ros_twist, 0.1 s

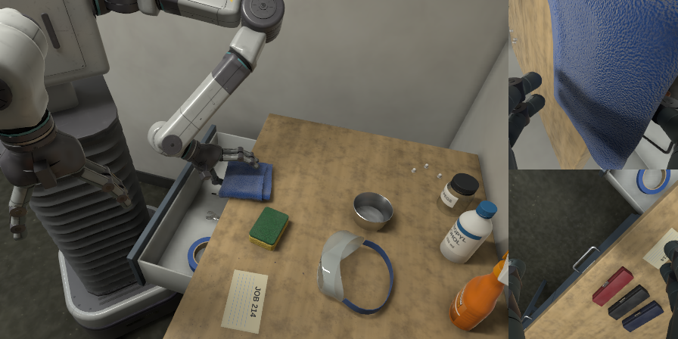R 565 31 460, 0 0 -100, 0 100 0, 126, tips 0 -75 146, 12 74 147, -12 74 147. L 361 410 176, 34 74 -59, -25 -53 -81, 94, tips 0 55 146, 12 -56 147, -12 -55 147. Camera 979 111 890, -62 34 -71, 46 89 2

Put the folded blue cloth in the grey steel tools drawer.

right_twist: {linear: {x: 0.000, y: 0.000, z: 0.000}, angular: {x: 0.00, y: 0.00, z: 0.00}}
right_gripper: {position: 0.126}
right_thumb: {thumb_x: 0.000, thumb_y: 0.000, thumb_z: 0.000}
right_index: {index_x: 0.000, index_y: 0.000, index_z: 0.000}
right_middle: {middle_x: 0.000, middle_y: 0.000, middle_z: 0.000}
left_twist: {linear: {x: -0.006, y: -0.009, z: 0.067}, angular: {x: 0.00, y: 0.00, z: 0.00}}
left_gripper: {position: 0.073}
left_thumb: {thumb_x: 0.000, thumb_y: 0.000, thumb_z: 0.000}
left_index: {index_x: 0.000, index_y: 0.017, index_z: 0.000}
left_middle: {middle_x: 0.000, middle_y: 0.023, middle_z: 0.000}
